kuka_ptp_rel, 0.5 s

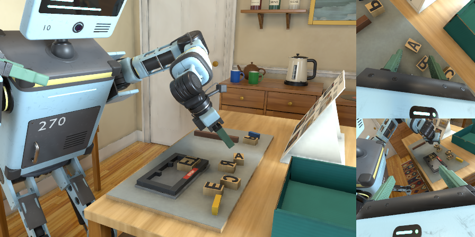R joints 94 57 -16 107 -47 88 -22, 415 -236 330, -1 91 -41, 100 -3 -9, 110. L joints 148 29 -121 100 -103 88 118, 596 249 98, 38 48 -79, 78 -63 -2, 64. Torso joints 357. Base. Camera 1055 -506 426, -62 72 -29, 76 66 1

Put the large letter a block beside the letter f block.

R: PTP_REL {A1 -0.06, A2 0.06, A3 0.07, A4 0.01, A5 0.06, A6 0.01, A7 -0.04}
L: PTP_REL {A1 -0.51, A2 11.39, A3 -2.24, A4 5.19, A5 -10.59, A6 -13.11, A7 -17.84}
